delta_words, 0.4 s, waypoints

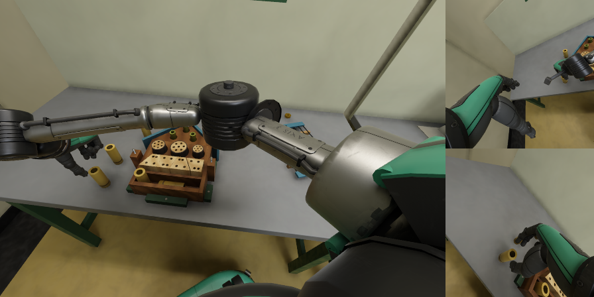R -346 394 289, 0 100 -1, -24 1 97, 43, tips 15 18 124, 24 76 126, 6 76 125, -10 40 66, -21 39 60. L -464 108 90, 0 100 0, 32 0 -95, 96, tips 15 12 123, 21 -106 124, 4 -106 125, -13 -107 122, -28 -104 102. Base. Head -28 43. Camera 504, 3 74 67, 100 -4 0

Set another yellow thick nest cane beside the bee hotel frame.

R right 1 down 7 away 1 close 2t500503500i500499499m500500500r500500500l500500500 B500500500
